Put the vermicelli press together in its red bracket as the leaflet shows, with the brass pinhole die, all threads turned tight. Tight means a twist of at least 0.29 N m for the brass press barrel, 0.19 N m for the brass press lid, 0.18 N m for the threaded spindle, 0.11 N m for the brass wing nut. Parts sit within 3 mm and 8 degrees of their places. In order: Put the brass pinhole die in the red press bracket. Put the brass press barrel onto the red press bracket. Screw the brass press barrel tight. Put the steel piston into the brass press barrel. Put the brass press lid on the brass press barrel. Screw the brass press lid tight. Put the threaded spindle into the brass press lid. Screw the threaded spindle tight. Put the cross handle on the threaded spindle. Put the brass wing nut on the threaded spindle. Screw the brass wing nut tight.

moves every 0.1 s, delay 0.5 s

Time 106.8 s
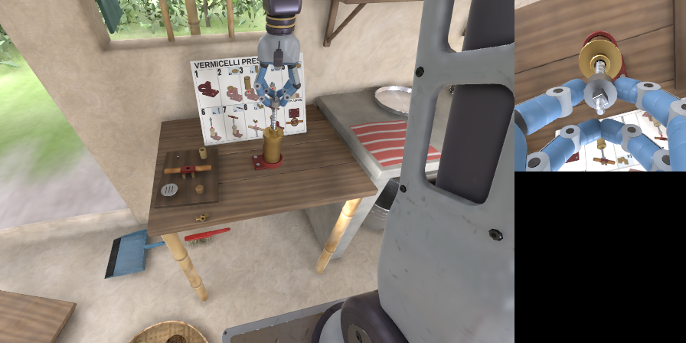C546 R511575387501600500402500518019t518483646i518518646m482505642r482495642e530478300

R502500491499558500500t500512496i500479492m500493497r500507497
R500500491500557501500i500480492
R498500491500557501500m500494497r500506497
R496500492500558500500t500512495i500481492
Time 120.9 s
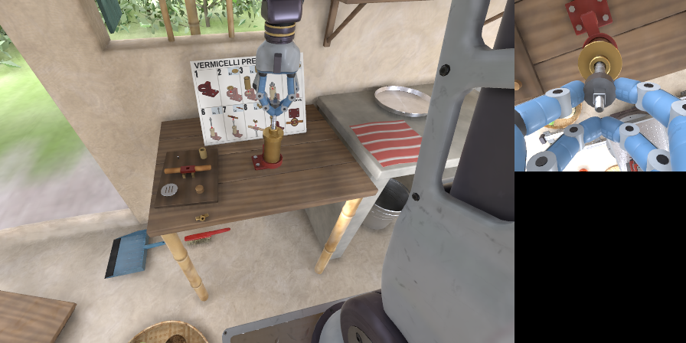C546 R510576379501600500599499488019t517482646i518517645m482505645r482496646e531475294

Rt501520492i499472487m500473484r500528483
Rt500506498i500491497m500491496r500509496
R500499500t500499500i500500501m500500501r500500501
Ri500501500m500501500r500499500
Rt500499499
Ri500500499m500500499r500500499
Rt500497500i500502499m500502499r500498499
Rt501492501i500507500m500509500r500491500
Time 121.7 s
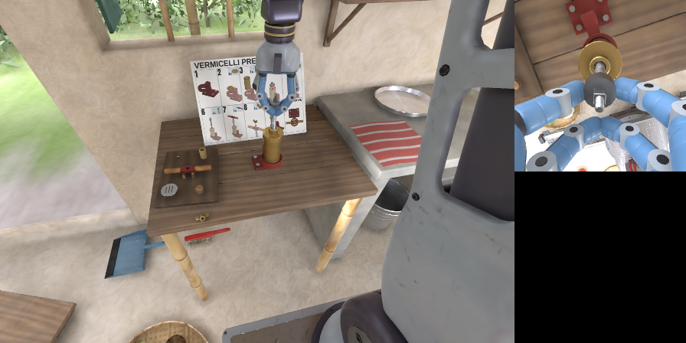C546 R510576379501600500600499490020t517482646i518518646m482506646r482496646e531475294

Rt501489501i500512500m500516500r500484500
Rt501490501i500511501m500519501r500480501
Rt501495500i500506500
Rt501499500i500501500
Rt501501500i500499500r500496500
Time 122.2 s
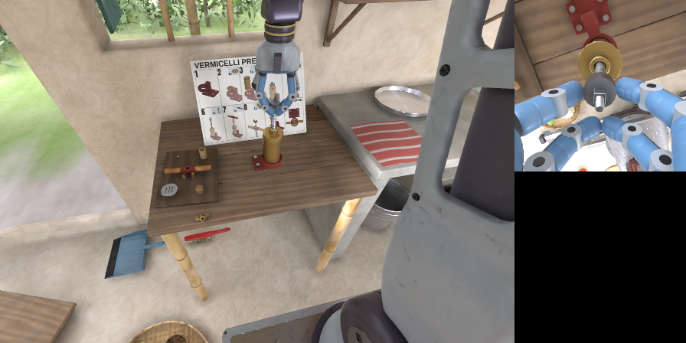C546 R510576379501600500599499490025t517479645i518520646m482508646r482493646e531475294

Rt500502500i500498501
R500497500t500502500
R500487500t500502500
R499476500i500499500
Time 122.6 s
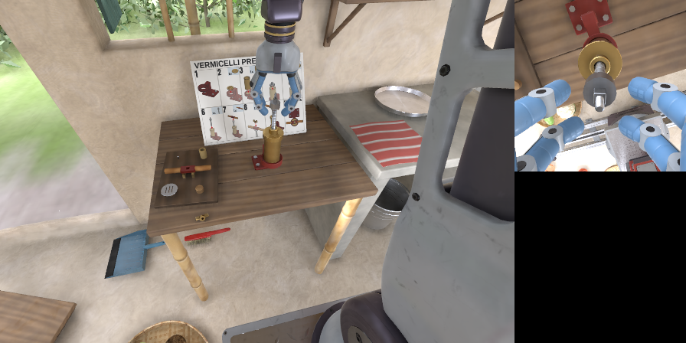C546 R510576379501600500599499490047t518468647i518531646m482526647r482475647e531475294

R495467500501498500500
R487465500503493500500
R472468502506485500500
R457477504509477500500
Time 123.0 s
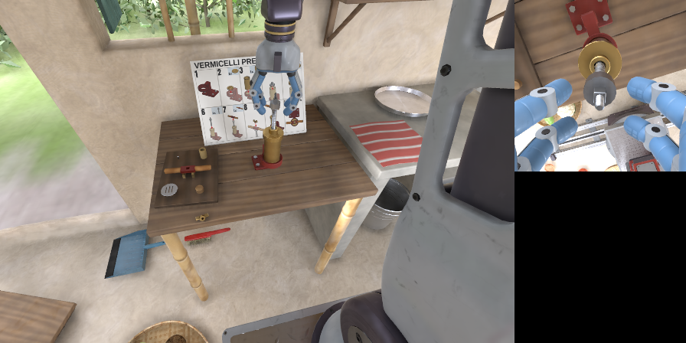C546 R510575379501600500599499490044t518470646i518530647m482528647r482471647e531475294

R447491504512471502500
R444505504514467504500
R448522504514464507500
R455534504513463508500
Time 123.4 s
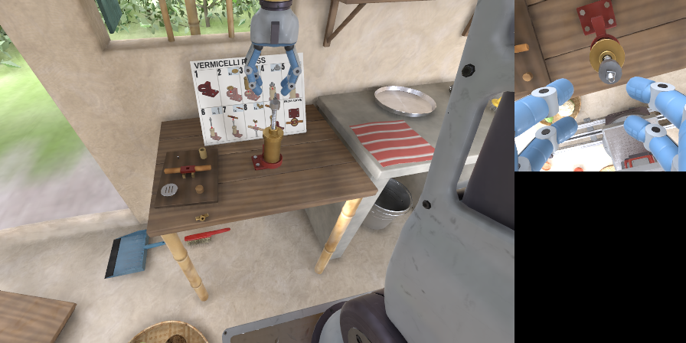C546 R506561379500600503600500497042t519471646i518529647m482529647r482471647e531474289

R463542504512466509500
R470545504510469510500
R476545504507473510500
R480544504506475509500
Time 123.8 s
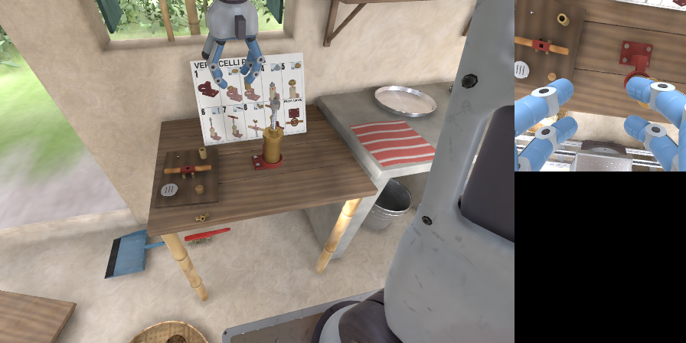C546 R482559382492598520591499542042t519471646i518529647m482529647r482471647e528473286

R481543503505476509500
R481543504504476510500
R480547505503475511500
R478550505502474511500
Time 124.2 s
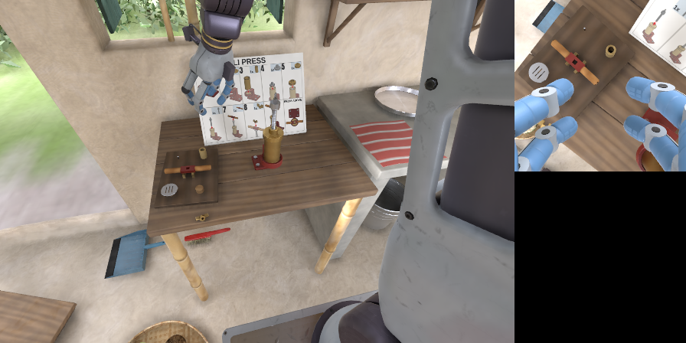C546 R466577383468591524560500580042t519471646i518529647m482529647r482471647e524475291

R474552504501476511500
R470551503500479510500
R471544501500487506500
R476533499500494503500
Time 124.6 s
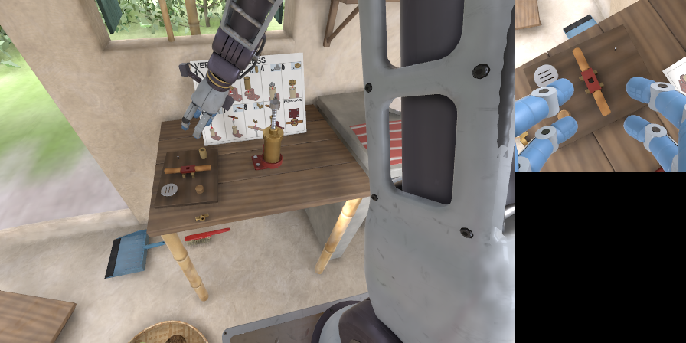C546 R457595385448584514527500596042t519471646i518529647m482529647r482471647e520481305

R486518498
hold
hold
hold
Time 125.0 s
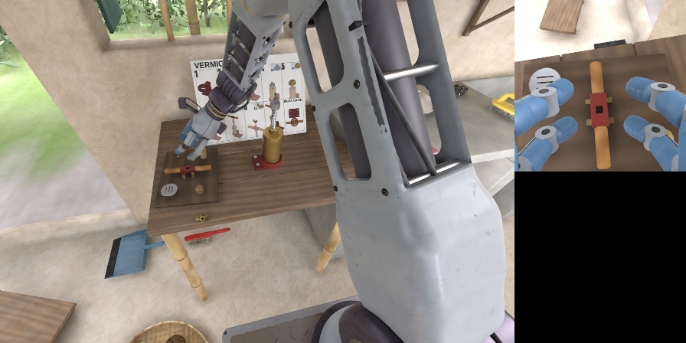C546 R444616385435576495493500600042t519471646i518529647m482529647r482471647e512497326

R502510500t500501500i500498500m500499500r500502500
R502520499i500497499m500497499r500503499
R501524499t500508498i500488497m500488497r500512497
R501521499t500502500i500498500m500498500r500502500
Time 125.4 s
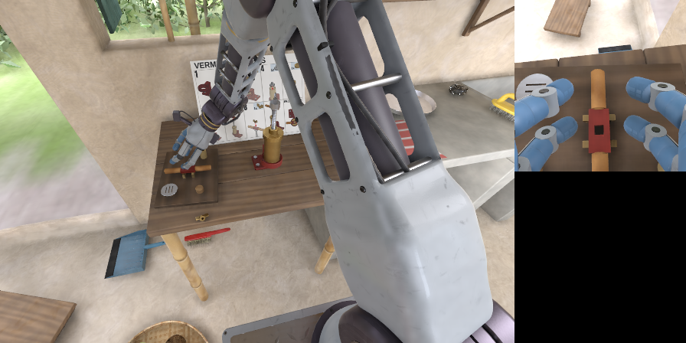C546 R439623385434575493490500600042t519471646i518529647m482529647r482471647e507505331

R501514500t500506499i500492499m500493499r500508499
Rt500498501i500504501m500504501r500496501
Ri500503501m500503501r500496501
Rr500495501
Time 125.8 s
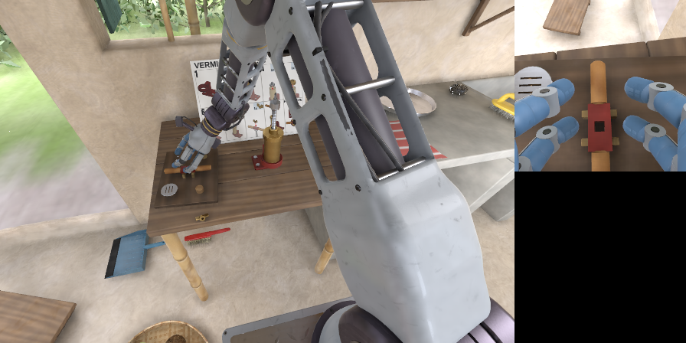C546 R440628384434575493490500600039t519472646i518527646m482527646r482473646e506507333

Rt500501501i500499501m500500501r500501501
R499499500500499500500t500505500i500494500m500495500r500507500
Rt500509500i500491500m500491500r500510500
R499499500t500506500i500494500m500495500r500506500
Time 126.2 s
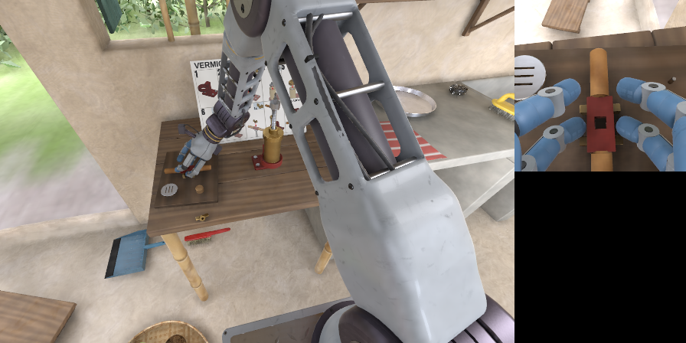C546 R440633384434574494490500600030t519476646i518522646m482522646r482478646e505510336

Rt500505500i500495500m500495500r500502500
R499500500t500501500i500498499m500498499r500503499
Rt500504498i500494497m500492497r500509497
Rt500506497i500490496m500488496r500514495
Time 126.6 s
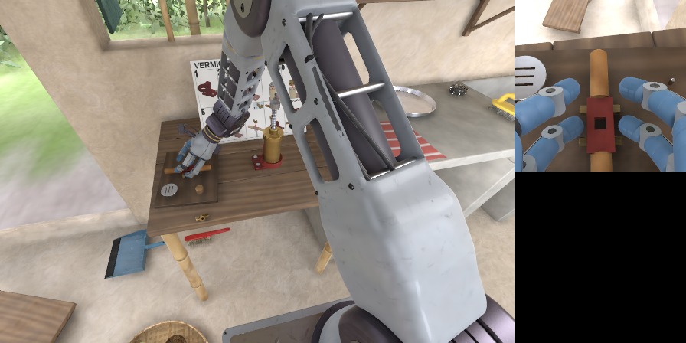C546 R440633384434575493490500599028t519478647i518522647m482522647r482479647e505510336

R500498500t500506497m500488496
R500489500
R500478499
R502469499
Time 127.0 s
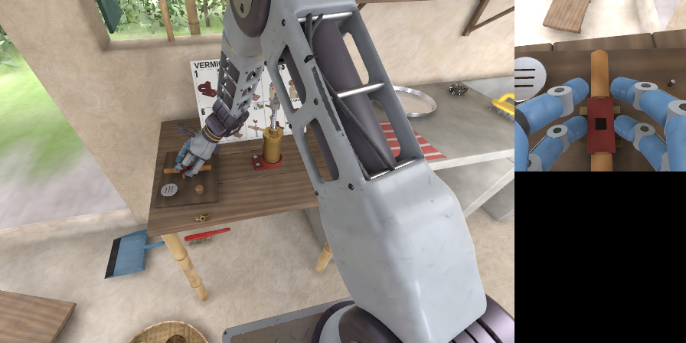C546 R439633384434575493489500599017t519483647i518516646m482519647r482481647e505510336

R504464500
R508459500
R512456499500501500500
R519453499
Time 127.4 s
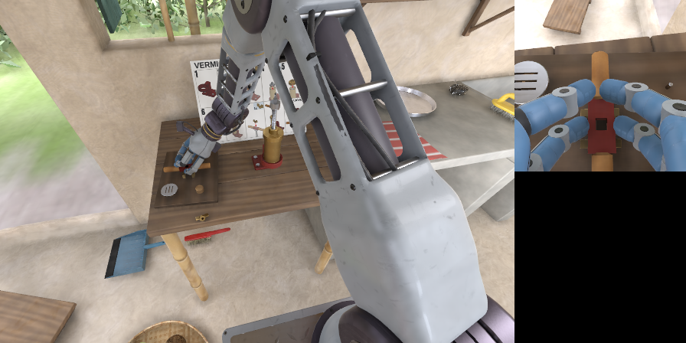C546 R439629384434574493490500599002t519489643i518507643m482518646r482483647e505509335

R524451499500502500500
R527450500
R527450499500502499500
R528451499500503499500
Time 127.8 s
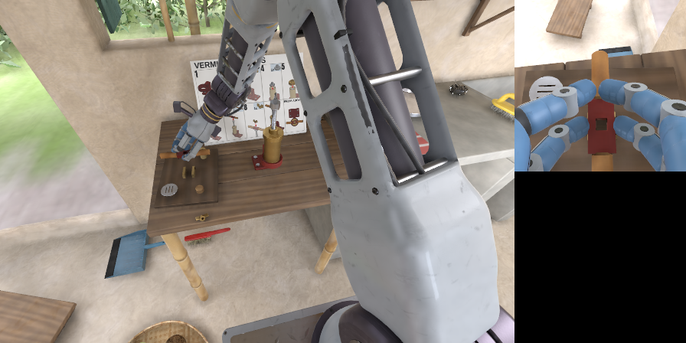C546 R442613384434575493490500599001t519490643i518507643m482518646r482483647e509500328

R528451499500502500500
R530452500500502500500
R533454500500502500500
R537458499499503500500
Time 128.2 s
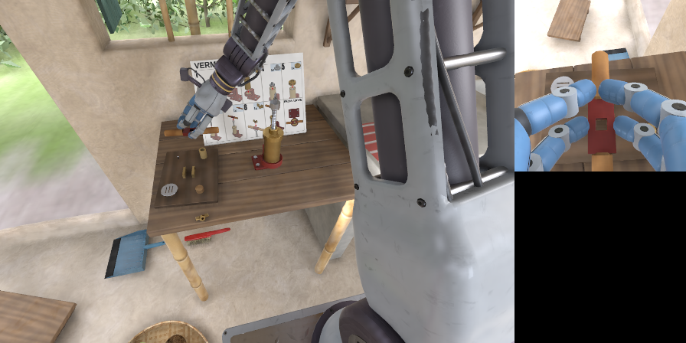C546 R452592384434575496493500600001t519490643i518507643m482518646r482483647e518489317

R542464500499503500500
R548474500500502500500
R552486500500502500500
R554497500500503500500
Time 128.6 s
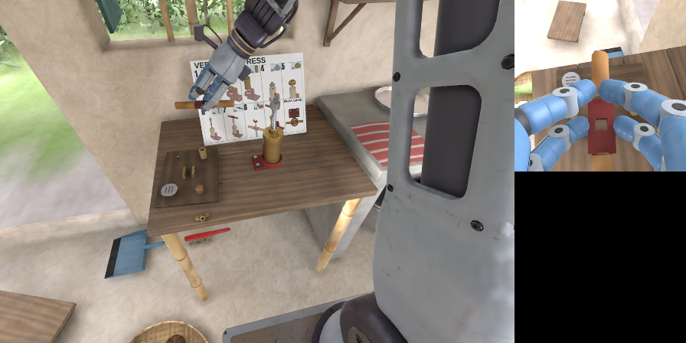C546 R465570384434575499497499600001t519490643i518507643m482518646r482483647e527480304

R554505500
R543512500500502499500
R529514500
R515509500
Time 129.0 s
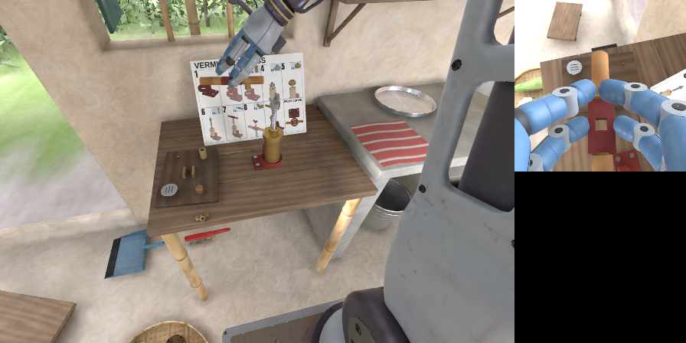C546 R485557383433575501501499600001t519490643i518507643m482518646r482483647e535475295

hold
hold
hold
hold
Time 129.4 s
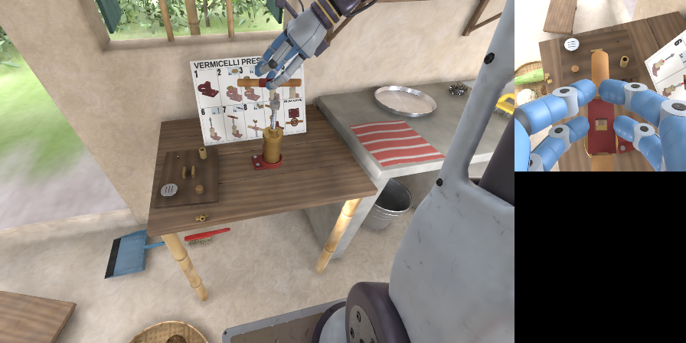C546 R505559383433575504505499600001t519490643i518507643m482518646r482483647e541475293

R500501500500500501500
R501502500500501504500
R502503500500501504500
R501504500
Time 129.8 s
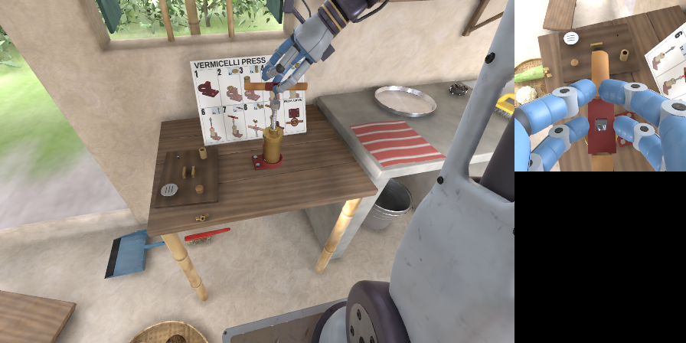C546 R508561383434575504505499600001t519490643i518507643m482518646r482483647e542475294

R500505500500500501500
R500506500
R501506500
R500505500
R500505500
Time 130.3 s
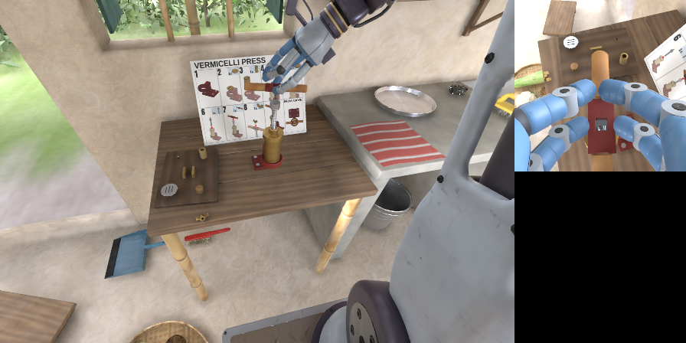C546 R508562383431572504506500600001t519490643i518507643m482518646r482483647e543475295

R500506500
R501506500
R500506500
R500505500
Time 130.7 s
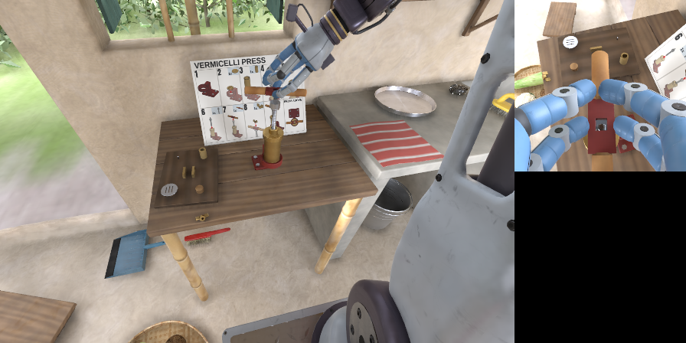C546 R508564383430572504506500600001t519490643i518507643m482518646r482483647e543476296

R500505500
R500505500
R500506500
R500505500
